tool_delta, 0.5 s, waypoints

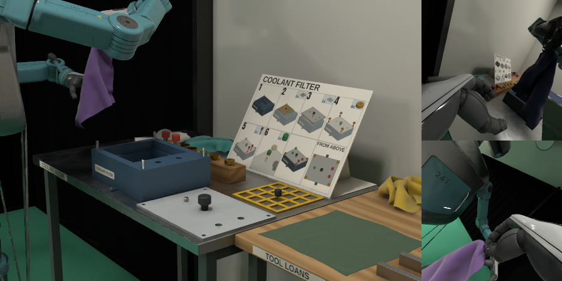R -337 146 1829, -46 87 17, -82 -49 30, 0, tips 16 42 123, 21 55 125, 4 54 124. L -416 330 1961, 17 41 -89, -98 4 -18, 55, tips 15 -12 125, 21 -82 125, 4 -82 125. Base. Camera 511, 0 24 97, 100 0 0

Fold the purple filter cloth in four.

R513512504502510483501t501511496i500491497m499498499 L533462524478510505503t500501500i500499500m500499500 B500500500
